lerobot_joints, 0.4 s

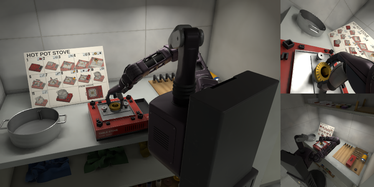R joints -64 147 68 124 67 -58 73, 457 -13 90, 1 -2 -100, 89 45 0, 48, tips 13 9 104, 20 70 105, 5 69 105, -8 35 47, -18 35 43. Torso joints 539. Base. Camera -339 466 643, 69 -55 -47, -62 -79 1
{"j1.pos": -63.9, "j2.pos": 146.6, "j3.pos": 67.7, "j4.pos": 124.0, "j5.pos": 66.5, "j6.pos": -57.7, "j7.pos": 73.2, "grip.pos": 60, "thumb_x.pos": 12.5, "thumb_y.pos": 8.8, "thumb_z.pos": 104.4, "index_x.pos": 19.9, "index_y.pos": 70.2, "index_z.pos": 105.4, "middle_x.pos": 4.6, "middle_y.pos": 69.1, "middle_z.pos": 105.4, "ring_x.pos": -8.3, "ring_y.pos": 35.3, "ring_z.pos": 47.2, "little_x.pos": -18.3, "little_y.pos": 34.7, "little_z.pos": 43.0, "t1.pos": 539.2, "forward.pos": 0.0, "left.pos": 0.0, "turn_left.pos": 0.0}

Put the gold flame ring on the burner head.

{"j1.pos": -64.4, "j2.pos": 146.8, "j3.pos": 67.5, "j4.pos": 124.0, "j5.pos": 65.8, "j6.pos": -57.5, "j7.pos": 73.7, "grip.pos": 66, "thumb_x.pos": 12.4, "thumb_y.pos": 5.2, "thumb_z.pos": 104.3, "index_x.pos": 20.0, "index_y.pos": 73.4, "index_z.pos": 105.4, "middle_x.pos": 4.5, "middle_y.pos": 72.3, "middle_z.pos": 105.4, "ring_x.pos": -8.4, "ring_y.pos": 35.4, "ring_z.pos": 46.9, "little_x.pos": -17.7, "little_y.pos": 33.9, "little_z.pos": 43.7, "t1.pos": 539.1, "forward.pos": 0.0, "left.pos": -0.1, "turn_left.pos": 0.0}
